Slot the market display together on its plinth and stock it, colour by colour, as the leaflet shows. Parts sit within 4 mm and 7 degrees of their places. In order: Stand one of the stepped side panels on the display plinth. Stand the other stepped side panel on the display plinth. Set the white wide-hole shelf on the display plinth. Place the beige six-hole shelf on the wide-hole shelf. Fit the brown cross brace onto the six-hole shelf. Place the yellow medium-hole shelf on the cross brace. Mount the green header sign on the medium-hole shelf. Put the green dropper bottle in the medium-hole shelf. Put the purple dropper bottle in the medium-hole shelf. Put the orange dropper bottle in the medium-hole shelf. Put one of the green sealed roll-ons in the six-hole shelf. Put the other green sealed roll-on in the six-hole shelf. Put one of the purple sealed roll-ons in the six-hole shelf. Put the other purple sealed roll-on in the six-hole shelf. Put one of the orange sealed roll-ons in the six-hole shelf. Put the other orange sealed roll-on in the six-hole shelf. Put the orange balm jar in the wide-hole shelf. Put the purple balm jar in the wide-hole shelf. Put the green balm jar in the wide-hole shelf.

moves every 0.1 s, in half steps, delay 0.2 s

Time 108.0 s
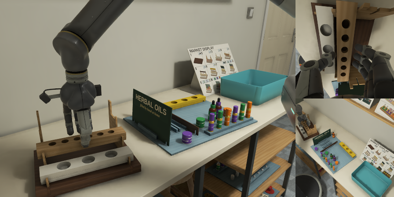C520 R449589414496600509457491590054t500460676i530537678m500537678r470537678e528459391

R538426532498530498500
R554436548498534498500e544452515
R565450559498534498500
R572466567500532498500
R576476568500532498500
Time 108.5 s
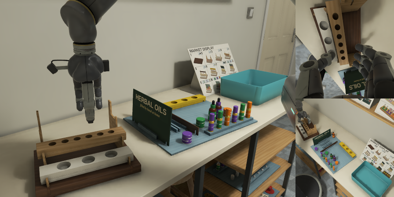C520 R457570421498600508479492597057t500459676i530539678m500539678r470539678e538447392

R578484568500530498500
R578488572500528498500
R576494572500528498500
R578498572500528498500
R578502570500526498500
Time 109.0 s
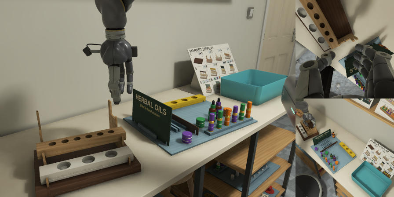C520 R475563438501600508506492600057t500459676i530539678m500539678r470539678e549438396

R578504570500526498500
R578508572502528498500
R578514570502528498500
R576520570502528500500
R576526568502530500500
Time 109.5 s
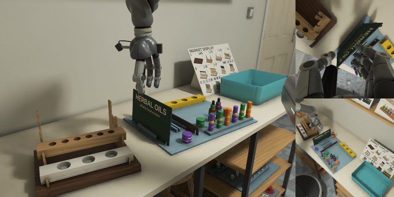C520 R499564460504600507534492594057t500459676i530539678m500539678r470539678e555435403

R574534566502532498500
R569542563502532498500
R563554558502532500500
R556564552504534500500
R545578541504532498500
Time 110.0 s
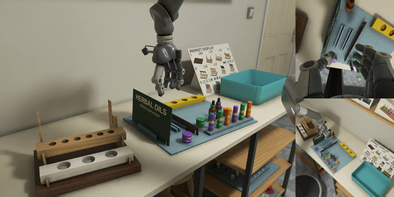C520 R518571477507600507558491581057t500459676i530540678m500539678r470539678e556439412

R529584529504530498500
R518576516504524500500
R509560507502516502500
R502536502502510502500e492520517
R500518500502504500500e497508506
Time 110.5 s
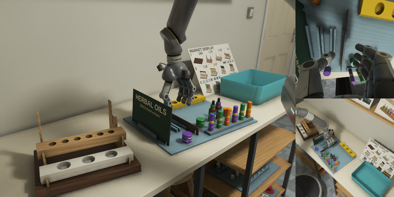C520 R531593489510599506580488559057t500459676i530540678m500539678r470539678e548451423

hold
hold
hold
hold
Rt500508500i500491500m500492500r500492500
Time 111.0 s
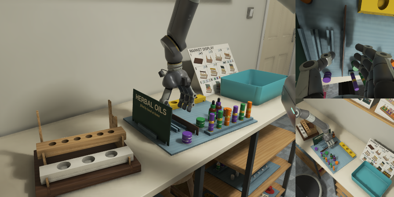C520 R531598489510599506583488555057t500459676i530540678m500539678r470539678e547454425

Rt500512500i500488500m500488500r500488500
Rt500512500i500487500m500488500r500488500
Rt500512500i500487500m500488500r500488500
Rt500512500i500489500m500489500r500489500
Rt500507498i500496499m500497499r500496499
Rt500503500i500497500m500498500r500497500
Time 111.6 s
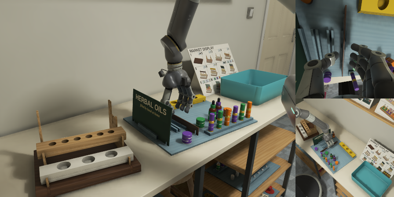C520 R531598489510599506583488555030t500472676i530524678m500525678r470525678e547454425

Rt500505498i500497499m500498499r500497499
Rt500513496i500492498m500492498r500492498
Rt500501500i500499500m500500501r500499500
Rt500506498i500496499m500497499r500496499
Rt500495502i500503501m500501501r500502501
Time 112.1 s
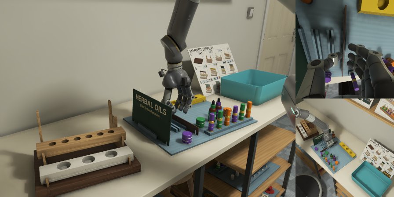C520 R531598489510599506583488555012t500483673i530517677m500518677r470517677e547454425

R500508500t500501500i500499500m500499500r500499500
R498520500t500506498i500497499m500497499r500497499
R498530500i500496499
R498532502t500496502i500502501m500501501r500502501
R500528500
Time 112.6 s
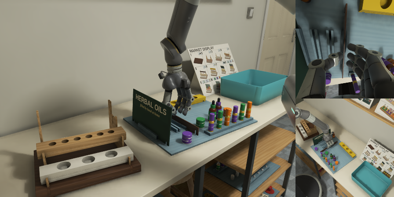C520 R531601489510599506583488555009t500485673i530515677m500517677r470516677e546456426

R500518500
R500510500
hold
hold
hold
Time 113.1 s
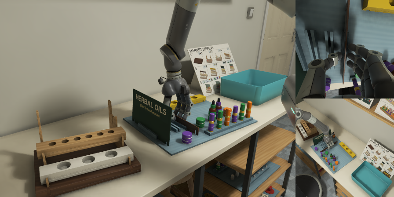C520 R530607489510599506583488555015t500480676i530518678m500518678r470518678e544460428

Rt500504500i500495500m500495500r500495500
hold
Rt500505500i500495500m500495500
Rt500505500i500495500m500495500r500495500
Rt500504500i500495500m500495500r500495500
Rt500504500i500495500m500495500r500495500
Rt500499500i500499500m500495500r500495500
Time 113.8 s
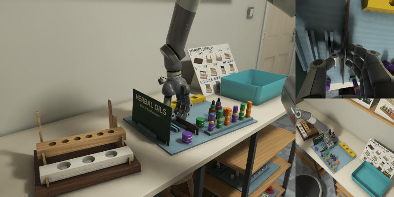C520 R530607489510599506583488555007t500484676i530513678m500514678r470514678e544460428

Rt500509496i500495498m500495498r500496498
Rt500519490i500490495m500491495r500491495
Rt500528484i500486493m500487493r500488493
R500492500t500526486
R500478500i500486494r500488495
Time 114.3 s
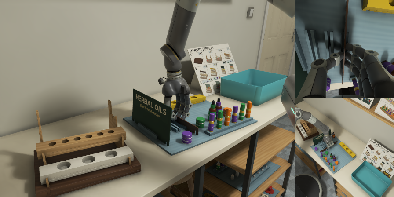C520 R531607490510599506583488555000t500487675i530509678m500509678r470509678e544460428

R500464498500498500500
R500454498500494500500m500487494
R496438498500486500500r500487494
R491420495498480500500
R485408488498476500500
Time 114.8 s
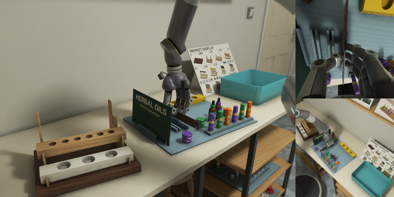C520 R530600489510599507582488557000t500488674i530509678m500509677r470509677e546455425

R476406481498472500500
R463410474498470500500
R452418467498468500500
R443428460498468500500
R435436455498468500500
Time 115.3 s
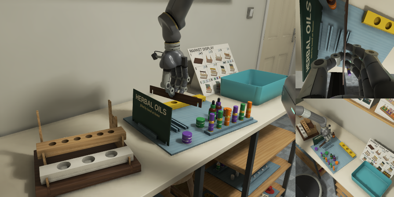C520 R525576485507599508566489575000t500488674i530509678m500509677r470509677e555440415

R428446451500470500500
R424456448500470500500
R422466446498472498500
R420472446500474500500
R419480442500474500500
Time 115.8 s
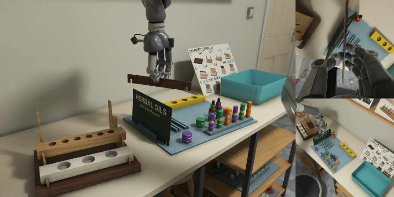C520 R509560474504599510543490590000t500488674i530509678m500509677r470509677e558434405

R419484442500474500500e483508488
R417490443500476502500
R417494443500476502500
R417496441500474500500
R415500441500474500500
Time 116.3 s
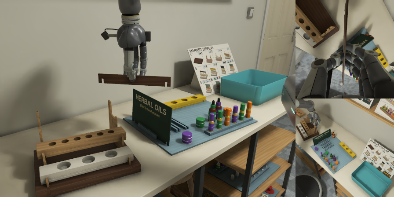C520 R486553458502599510519489598000t500488674i530509678m500509677r470509677e553436400

R417506443500474502500
R417510443502472502500
R420518444502470502500
R422530446502468502500
R433546453502468502500
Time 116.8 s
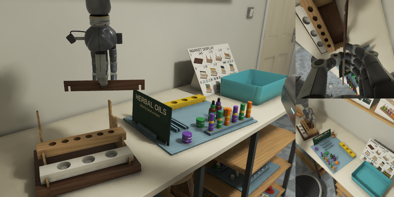C520 R461554440499599511491489599000t500488674i530509678m500509677r470509677e543443396

R446560462502470502500
R463564474502474502500
R480558486502480502500
R493542495500486502500
R500524500
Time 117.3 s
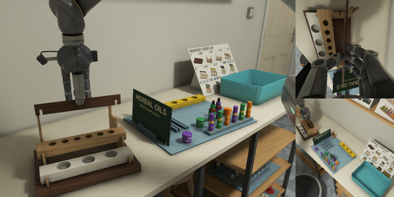C520 R444567428496599512463487592000t500488674i530509678m500509677r470509677e532455394

R500512502
hold
hold
hold
hold
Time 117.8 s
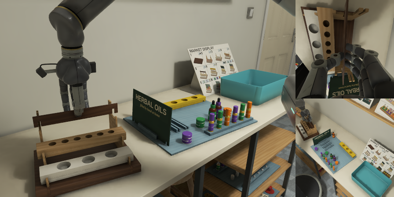C520 R443574427494599512458487590000t500488674i530509678m500509677r470509677e530458395

R500502502498500498500
R498506502496500498500
R498510502
R500510500
R500510500
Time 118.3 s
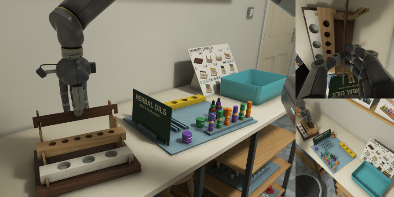C520 R442575428495599510458489590000t500488674i530509678m500509677r470509677e529459396

R500510500
R500510500
R502510500
R502512500
R500512500
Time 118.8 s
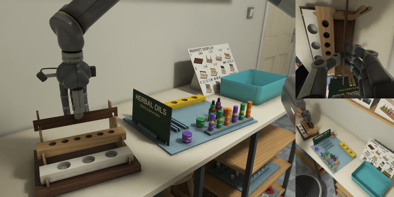C520 R442578428495599510458489590000t500488674i530509678m500509677r470509677e529460396

R500510500
R500508500
R500510500
R500510502
R500510500
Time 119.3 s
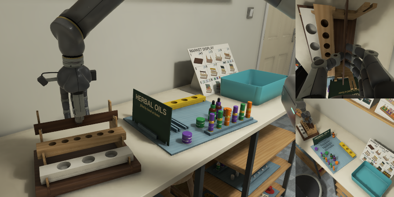C520 R443581428495599510458489590000t500488674i530509678m500509677r470509677e528462397

R500510500
R500512500
R500512500
R500510500
R500508500
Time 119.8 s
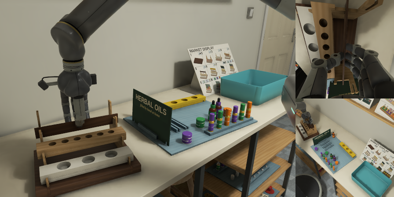C520 R442584428495599510458489590000t500488674i530509678m500509677r470509677e527463397

R500510500
R500510500
R500510500
R500510500
R500512500
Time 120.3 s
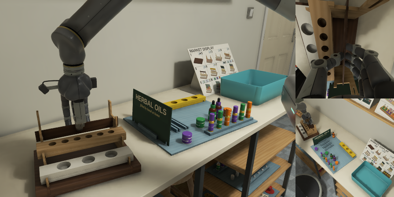C520 R442587428495599510458489590000t500488674i530509678m500509677r470509677e526465397

R500508500
Rt500524488i500485493m500486494
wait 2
R500502500t500515493i500491496m500492496r500492497
Rt500503499i500498500m500498500r500499500
R500500500t500499500i500501500m500501500r500501500
R500498500t500498500i500503500m500502500r500502500
R500488500t500497499i500504499m500503499r500503499
R500472500t500494500i500508500m500508500r500507500
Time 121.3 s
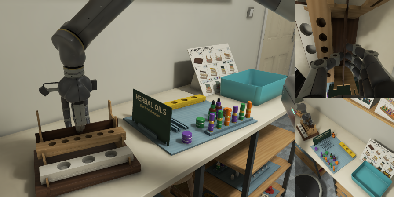C520 R442588428495599510458489590000t500487675i530509678m500510678r470510678e525466397

R502454502t500482500i500516500m500517500r500516500
R507442505498500498500t500475501i500520501m500523501r500521501
R518430520t500478501i500521501m500521501r500521501
R532428539498498498500i500515500m500515500r500515500
R550440555r500509500
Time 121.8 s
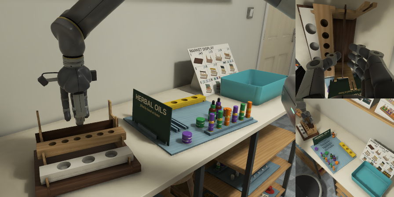C520 R443579428495599510458489590029t500472675i530524678m500525678r470524678e528461397

R559456566500496498500
R564470571m500501500
R566480573498498498500i500501500e543472540
R569488575498498498500
R571494579498498498500
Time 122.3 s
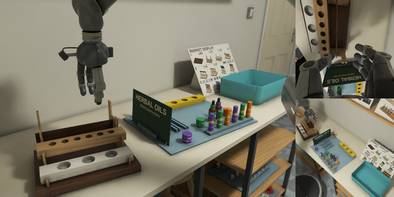C520 R455565441495599509455490589057t500459676i530539678m500539678r470539678e540449403

R569498575498498498500
R569502575500498498500
R569504575500498498500
R571508575
R569510575500498500500
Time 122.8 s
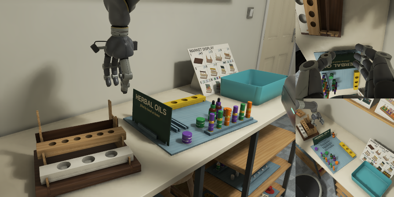C520 R474563462496600507453492588058t500459676i530539678m500539678r470539678e550444413

R569510575500496500500
R569510575
R569510575498498498500
R569510577
R569510577
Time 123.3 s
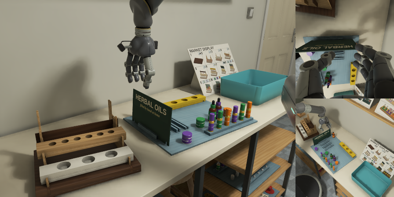C520 R493565484496600507451492587058t500459676i530539678m500539678r470539678e558443423

R569512575500498500500
R569514575
R569516575500498500500
R568518573500498500500
R568522573500498498500
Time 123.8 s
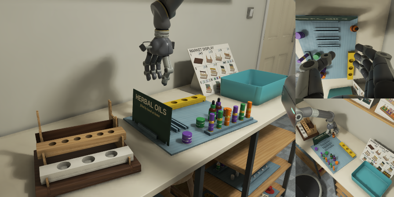C520 R514569507497600505449494586058t500459676i530539678m500539678r470539678e565448435

R566526573500498498500
R564532573500498500500
R564538569500498500500
R561546566500498500500e532552551
R557556562500498500500
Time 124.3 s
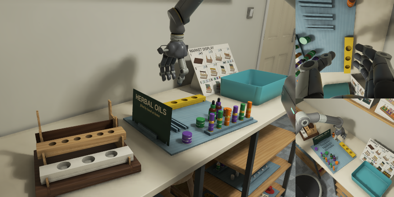C520 R532576527497600504447495585058t500459676i530539678m500539678r470539678e572457448

R548566553500498500500
R537574540502496500500
R523568524
R509554511
R502534504500500500500
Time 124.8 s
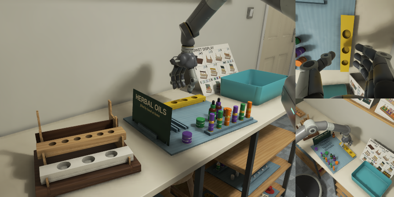C520 R546592543498600503445496584058t500459676i530539678m500539678r470539678e578474461

R500516500
R500506500
hold
hold
R498512502
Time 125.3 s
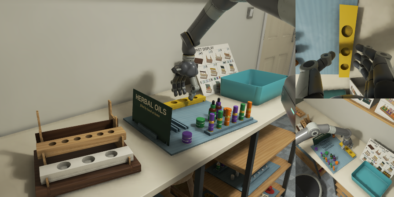C520 R548601545498600503445497583058t500459676i530539678m500539678r470539678e578480464

R496526504
R496536504
R498536500
R500526500502500500500
R500514500
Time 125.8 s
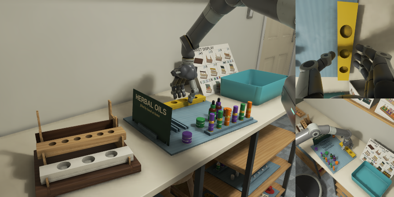C520 R547606545498600502445497583058t500459676i530539678m500539678r470539678e577484465

R500506500
hold
hold
hold
Rt500505500i500495500m500495500r500495500
